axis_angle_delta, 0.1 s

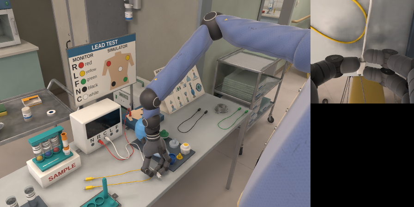R 586 11 31, -22 5 -97, -9 -100 -3, 4, tips 0 -15 159, 15 10 160, -15 12 161. Base. Camera 31 584 862, 61 -61 -50, -69 -72 2

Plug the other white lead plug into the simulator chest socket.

position: 2.3 0.2 5.0; rotation: 0.49 -0.87 0.00 3.6; gripper: 0.0; thumb: 0.0 0.8 -0.4; index: 0.0 -0.6 -0.3; middle: 0.0 -0.8 -0.4
base: 0.0 0.0 0.0
